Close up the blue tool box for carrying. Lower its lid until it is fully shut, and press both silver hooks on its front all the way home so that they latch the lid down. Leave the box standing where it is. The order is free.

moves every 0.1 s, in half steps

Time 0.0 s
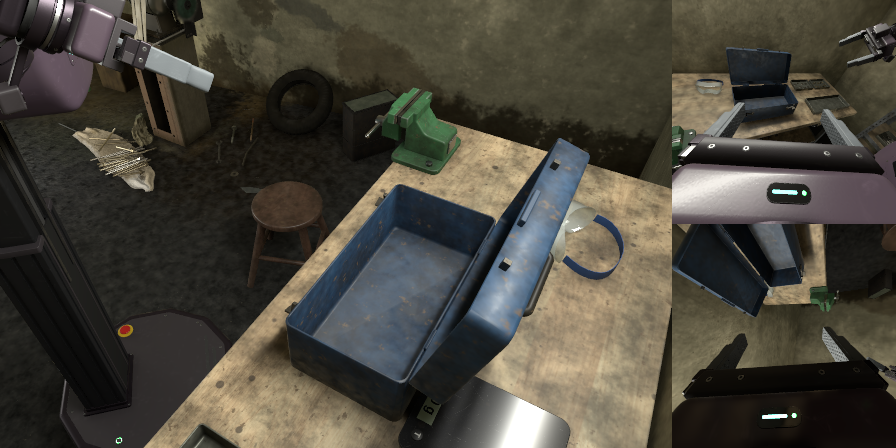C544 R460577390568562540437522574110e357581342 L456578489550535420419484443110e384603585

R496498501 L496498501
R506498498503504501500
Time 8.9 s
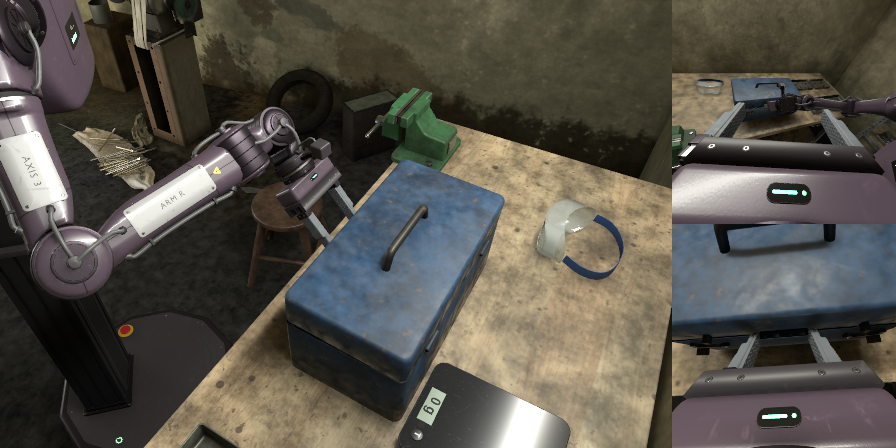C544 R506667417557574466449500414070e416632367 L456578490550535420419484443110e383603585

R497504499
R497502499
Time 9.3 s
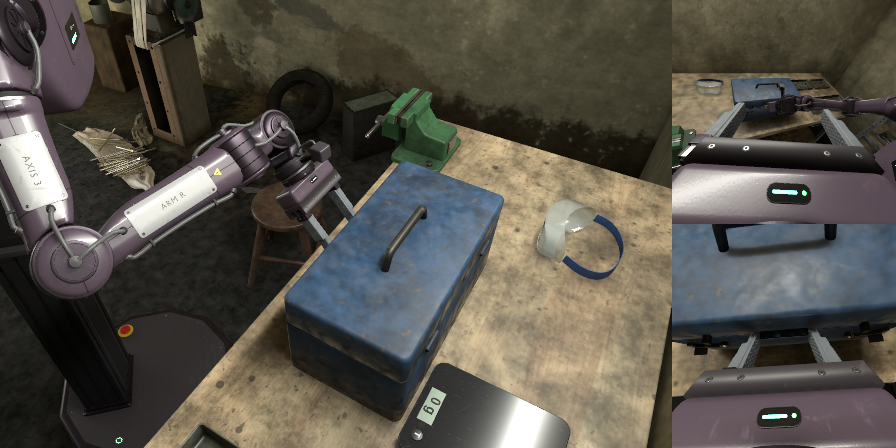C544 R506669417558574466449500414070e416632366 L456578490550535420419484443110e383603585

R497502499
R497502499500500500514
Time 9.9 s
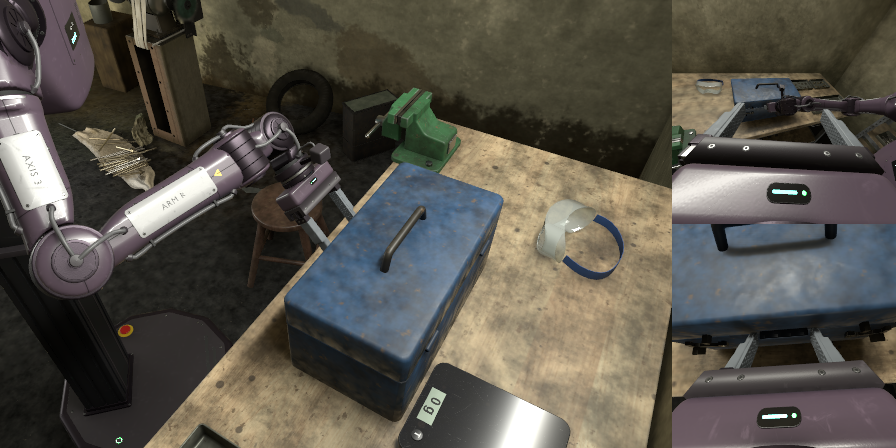C544 R506670417558574466449500414082e416631366 L456578490550535420419484443110e383603585

hold
hold
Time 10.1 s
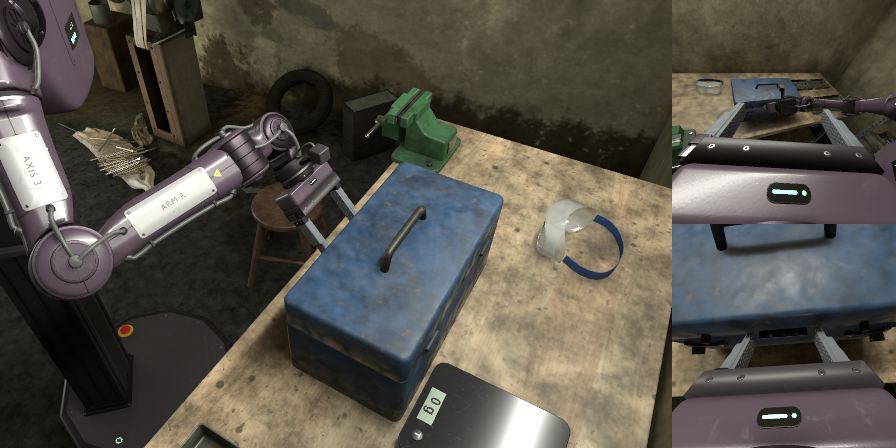C544 R506670417558574466449500414084e416631366 L456578490550535420419484443110e383603585

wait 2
R497500499
hold
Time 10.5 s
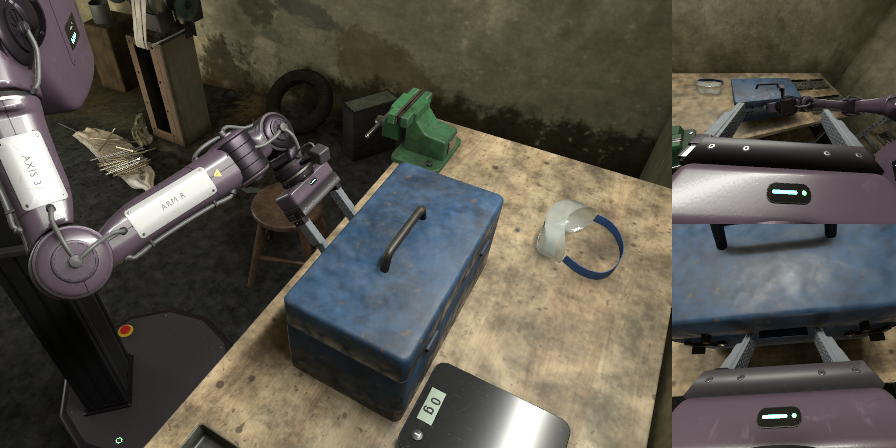C544 R506670417558574466449500414084e416631366 L456578490550535420419484443110e383603585

R499500498
hold
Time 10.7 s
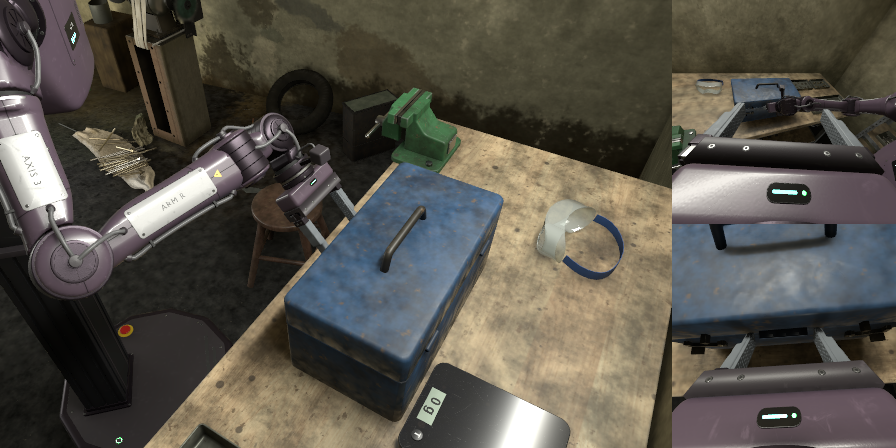C544 R506670416558574466449500414084e416631366 L456578490550535420419484443110e383603585

hold
hold
R487496506500500500504
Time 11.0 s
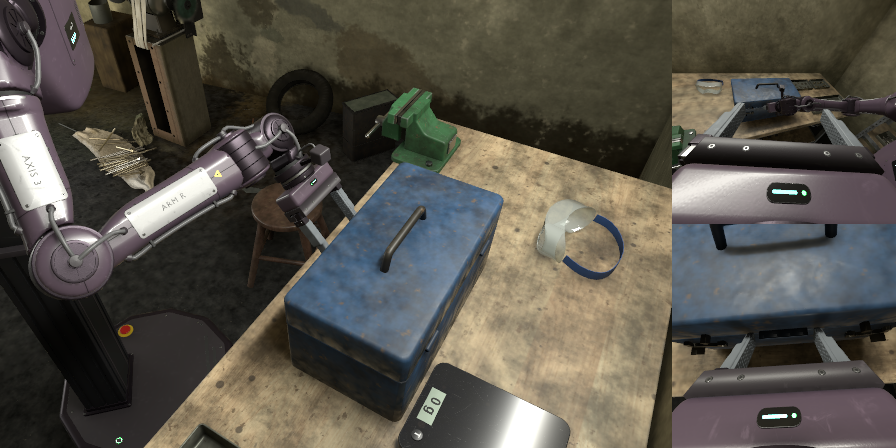C544 R506670416558574466449500414084e416631366 L456578490550535420419484443110e383603585

R474492511502500499500
R464492512510500499500
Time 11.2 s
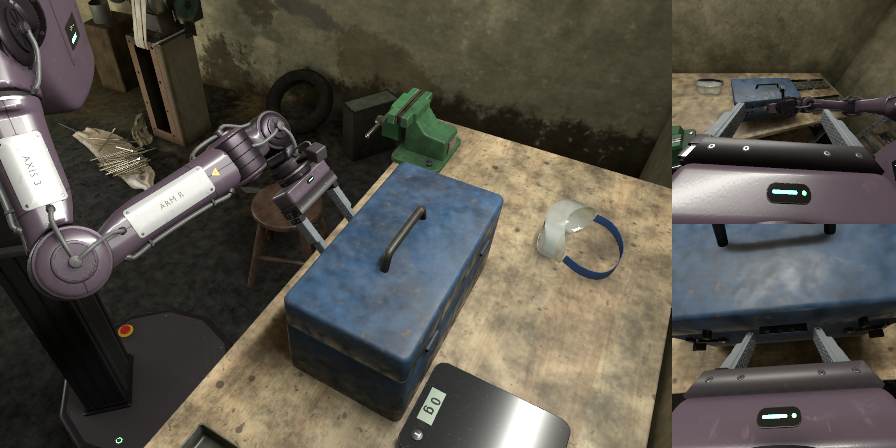C544 R504669418558574466449501414084e416631365 L456578490550535420419484443110e383603585

R458492508521498499500
R456496496528498497500
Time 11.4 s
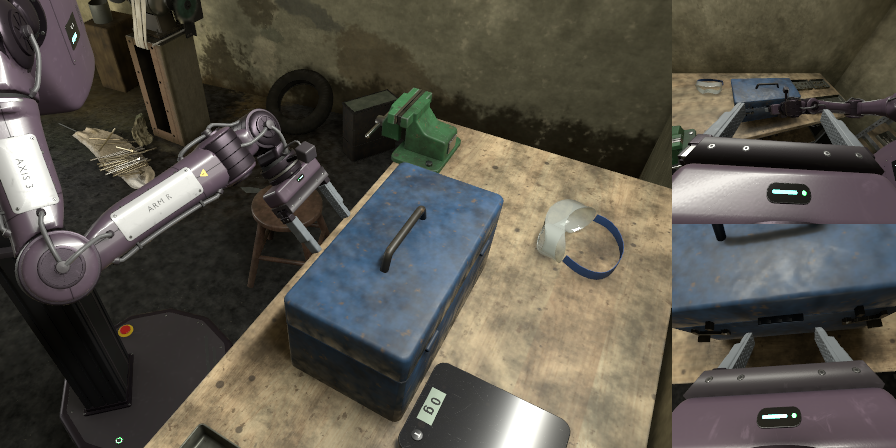C544 R500669419558577472450507414088e409633365 L456578490549535420419484443110e383603585

R455500479532500494500
R453504461530500490500
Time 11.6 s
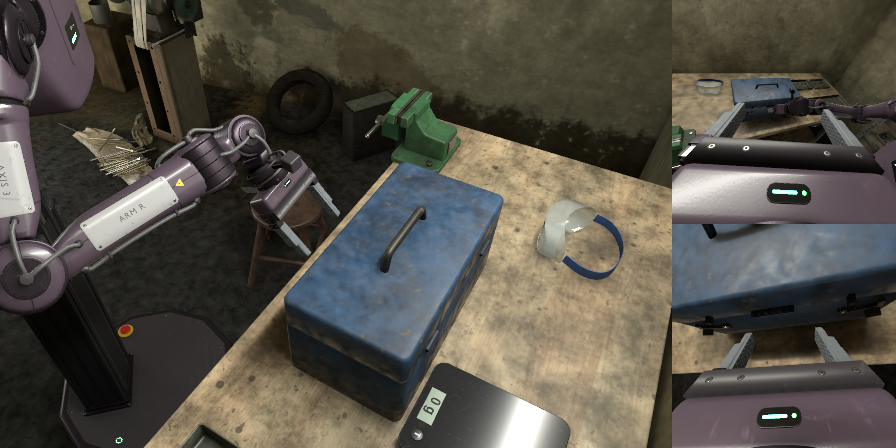C544 R495669417560578482450519415088e398635364 L456577490549535420419484443110e383603585

R450506445529502486500e372484482
R449506430524504484500e378458469
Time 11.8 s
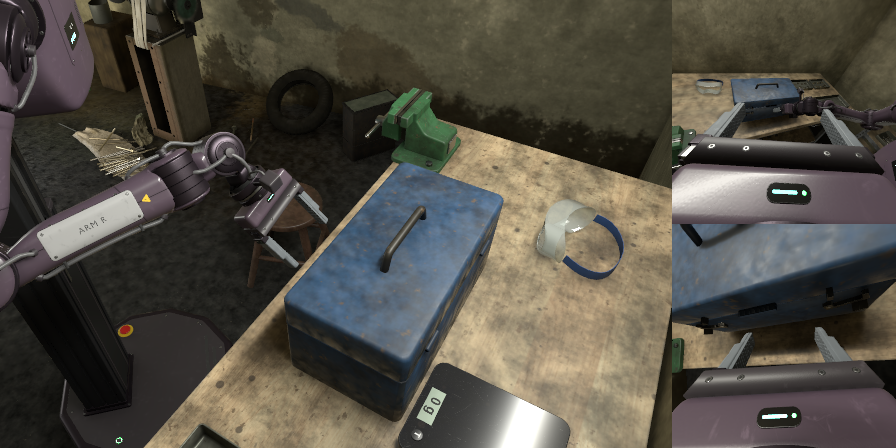C544 R490669411564577491451531419088e383634362 L456578490549535420419484443110e383603585

R452508421520506483500e391438465
R463506422515508480500
